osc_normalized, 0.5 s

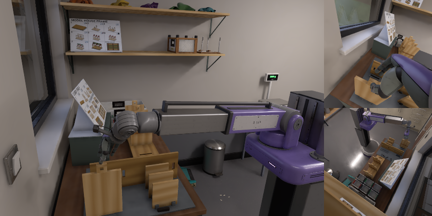R 877 3 305, 37 1 -93, 2 -100 0, 30, tips 15 25 122, 21 70 123, 4 70 123, -12 70 119, -28 72 108. Base. Camera 863 775 757, -27 -91 -31, -96 27 3

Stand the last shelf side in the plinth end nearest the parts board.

[0.003, -0.014, -0.393, 0.000, 0.000, 0.000, 0.40, -0.001, 0.017, 0.001, 0.000, -0.012, 0.002, 0.000, -0.010, 0.002, 0.000, -0.006, 0.000, 0.000, 0.000, 0.000, 0.000, 0.000, 0.000]
